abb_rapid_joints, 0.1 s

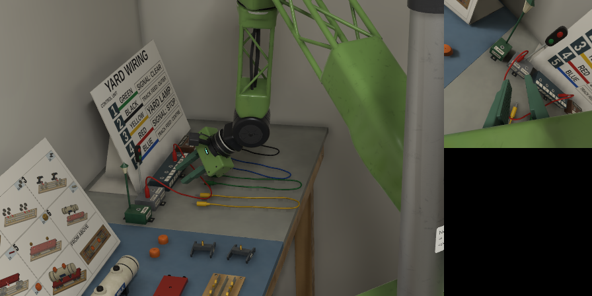R joints 5 54 113 -62 -44 -39, 916 81 92, 52 57 -63, 78 -1 63, 27. Torso joints 816. Base. Camera -586 689 945, 81 -39 -44, -46 -88 -7
MoveAbsJ [4.6,54.1,113.1,-62.5,-43.9,-39.3], vmax, fine, tool0;
g_MoveTo 26.8;
Set_torso [815.6];
Set_base [0.0,0.0,0.0];

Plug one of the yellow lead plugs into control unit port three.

MoveAbsJ [5.2,53.0,113.0,-66.3,-41.0,-57.9], vmax, fine, tool0;
Set_base [0.1,0.0,0.0];
